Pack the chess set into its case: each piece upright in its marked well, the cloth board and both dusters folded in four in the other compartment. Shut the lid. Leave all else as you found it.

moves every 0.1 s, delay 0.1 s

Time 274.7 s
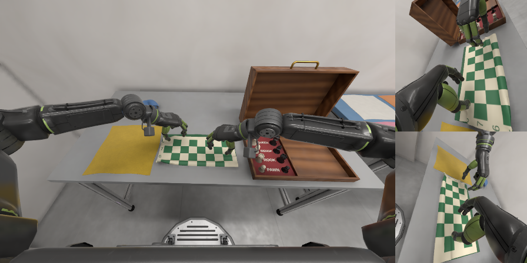C549 R518612326496600502408496540051t515513624i524580625m506580625r490540566l479539560e612557290 L477613346503600501408504461051t515486624i524420626m506420626r490460566l479461559e391551297 E500549

R477507500500485498500 L523507509500516502500e525507520
R477507499500485499500 L523507509500515501500e528508520
R477507498500485499500 L524506509500515501500e528509518
R477507499500485499500 L524507508500515501500
R478508499500485499500 L523508508500515502500
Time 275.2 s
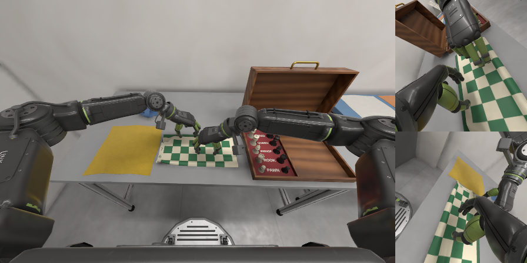C549 R505617326499600500401499512051t515513624i524580625m506580625r490540566l479539560e601559300 L490617351501600500401501489051t515486624i524420626m506420626r490460566l479461559e406556307 E500549

R481511499500489499500 L520511506500511501500
R484515499500493499500 L516515503500507500500
R489515499 L510515500
R493512499e492504504 L506512499501501500500
R497506499 L503506500
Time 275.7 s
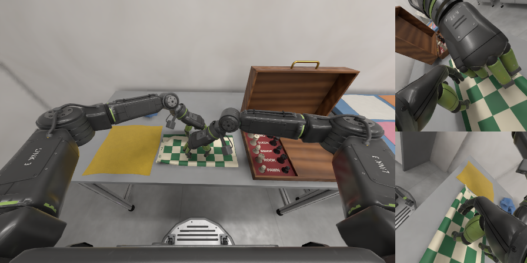C549 R498624325500600499400500500051t515513624i524580625m506580625r490540566l479539560e592563305 L498624352500600500400500501051t515486624i524420626m506420626r490460566l479461559e415562310 E500549

hold
L500499499
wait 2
R500500499 L500500499
R500501499
R500502499 L500502499
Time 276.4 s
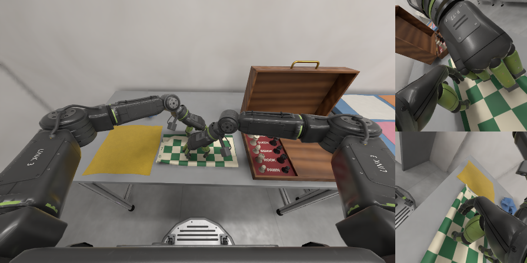C549 R498625326500600500400500501051t515513624i524580625m506580625r490540566l479539560e592563305 L498625353500600500400500501051t515486624i524420626m506420626r490460566l479461559e416562311 E500549

R500503498 L500503499
R499504498 L501503499
R499504498 L501502499
R500504498 L500503499
R500503498 L500503500
